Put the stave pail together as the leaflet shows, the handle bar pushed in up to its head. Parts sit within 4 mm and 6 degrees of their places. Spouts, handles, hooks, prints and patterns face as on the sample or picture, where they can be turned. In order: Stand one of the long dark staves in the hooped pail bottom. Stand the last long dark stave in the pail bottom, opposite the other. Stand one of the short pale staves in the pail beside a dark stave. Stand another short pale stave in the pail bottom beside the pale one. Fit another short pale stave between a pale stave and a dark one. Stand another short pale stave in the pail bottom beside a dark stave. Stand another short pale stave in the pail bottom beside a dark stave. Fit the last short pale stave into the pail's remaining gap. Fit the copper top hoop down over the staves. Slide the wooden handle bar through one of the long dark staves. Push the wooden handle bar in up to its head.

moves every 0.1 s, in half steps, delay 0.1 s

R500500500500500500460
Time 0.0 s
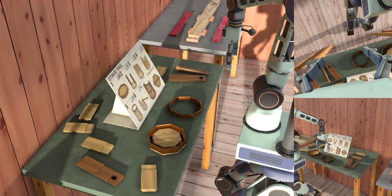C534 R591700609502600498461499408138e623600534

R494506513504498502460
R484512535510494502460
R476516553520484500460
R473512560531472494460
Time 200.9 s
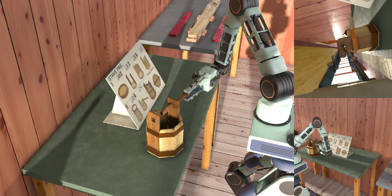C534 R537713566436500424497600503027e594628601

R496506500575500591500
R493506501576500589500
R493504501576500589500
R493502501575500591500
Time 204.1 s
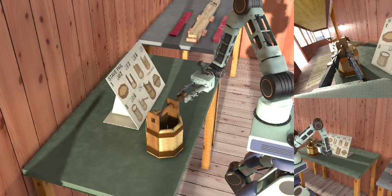C534 R532714563436500423423501564027e599630606

hold
R500500500500500500500
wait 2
R498500499531502538500
R494500499563502575500e526504512
R494498499575502587500
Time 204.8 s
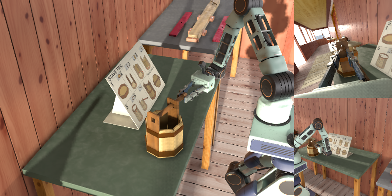C534 R532714563436500423424486564027e600630606

R493496501577500587500
R493494501578500590500
R495494502576500589500
R496494500576500589500
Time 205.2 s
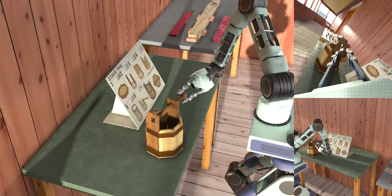C534 R530713563436501424459415534027e606631608

R496492498576500589500
R499492497576500589500
R500494496564502577500
R499498497510500516500
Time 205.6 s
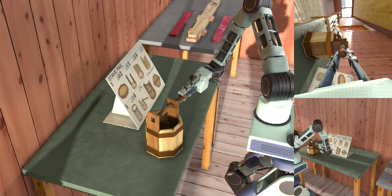C534 R530712563435501424524405479027e611632610

R496502498455500449500
R495506498428500417500
R497506497423500413500
R500506496421500412500
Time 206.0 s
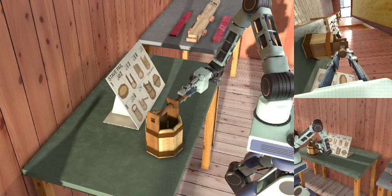C534 R529712563435501424504400496027e609631609

R501506494423500413500
R501506494424500411500
R501504494425500413500
R503504493425500413500
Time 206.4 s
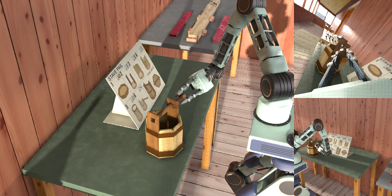C534 R529714562435500424443433548027e603631608

R504502491424500411500
R504500491422500410500
R503498493424500411500
R503498493424500411500
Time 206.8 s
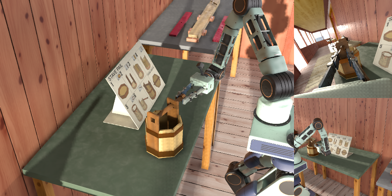C534 R530714560435500424425514565027e598630605

R501496492424500411500
R501494494425500413500e488494488
R500494496425500413500
R500494496423500413500
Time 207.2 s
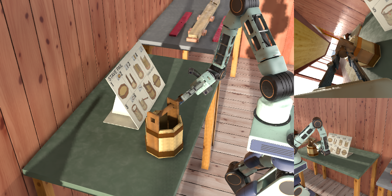C534 R530713559435501424461585534027e594628602

R498492495423500413500
R497492497423500413500
R496494498433500424500
R496498498484500482500
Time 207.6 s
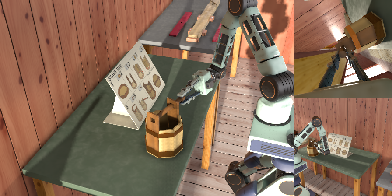C534 R530712558435501424525595479027e591626598

R499502497537498545500
R499506497561498574500
R499506497568500579500
R496506498569500581500
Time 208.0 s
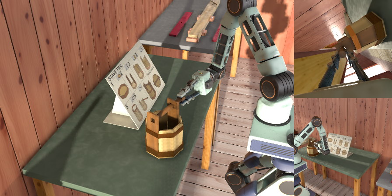C534 R530712558435500424510599492027e591627599

R496506498569500581500
R496506500568500579500
R496504500568500579500e518506515
R495504502566500578500
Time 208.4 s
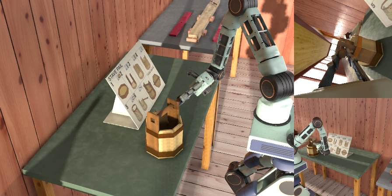C534 R529714557435500424453578541027e593628601

R495504502568500579500
R492502503568500579500
R492500503569502580500
R492500503568502579500
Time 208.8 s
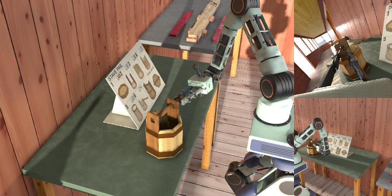C534 R528714558436500424424512564027e596630605

R493498501568500579500
R493496501568500579500
R495496502561500569500
R498498499518500519500
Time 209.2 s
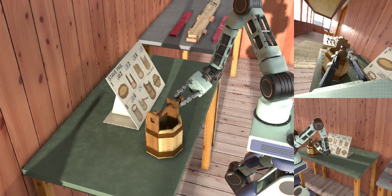C534 R526714558435500424440438551027e600631606

R499502497471500467500
R500504496449500442500
R501504494446500436500
R502502495446502436500
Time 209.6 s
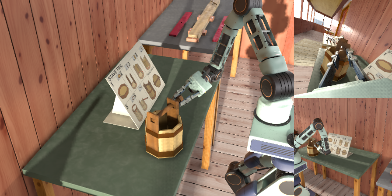C534 R526714558435500424434449556027e599631606

R502500495450502440500
R502500496468500464500
hold
hold
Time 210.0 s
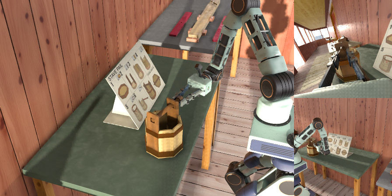C534 R527714557435500424424499565027e596630604

R501500498500500500500
hold
hold
hold
